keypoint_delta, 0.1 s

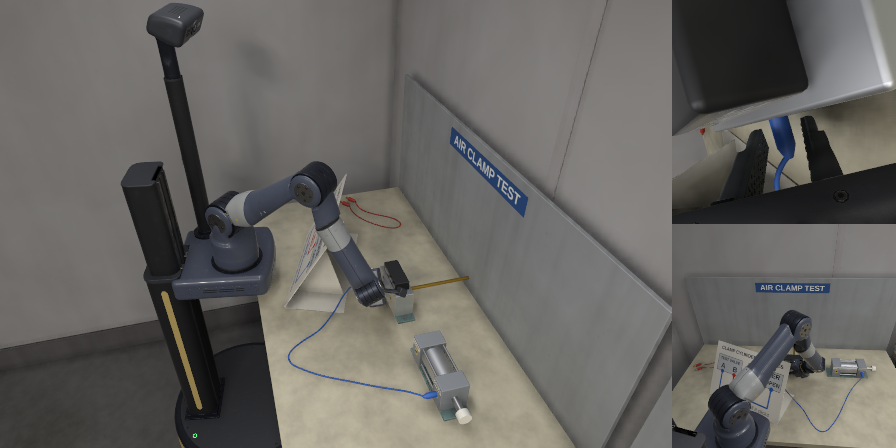R 107 1065 1162, 18 61 77, 15 76 -63, 31. Base. Camera 1119, -1 58 82, 100 3 0

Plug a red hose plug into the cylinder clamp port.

R498496495501499500501499500 B500500500
